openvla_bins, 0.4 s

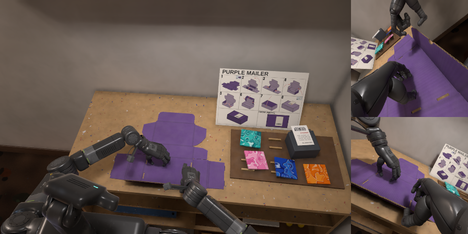R 28 275 1273, -21 46 86, 12 -86 49, 28, tips 16 17 107, 16 77 107, 6 43 74, -10 41 66, -21 39 60. L -86 221 1395, 4 63 78, -99 -7 10, 41, tips 15 -22 123, 21 -76 125, 4 -80 125, -12 -79 122, -27 -80 109. Base. Camera 1241, -5 -63 -77

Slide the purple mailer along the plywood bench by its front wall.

129 143 145 130 127 129 75 128 128 128 128 128 128 128 128 128 128 128 128 128 128 128 125 117 108 126 120 116 104 126 142 131 129 123 129 128 129 129 128 129 128 128 129 128 128 128 128
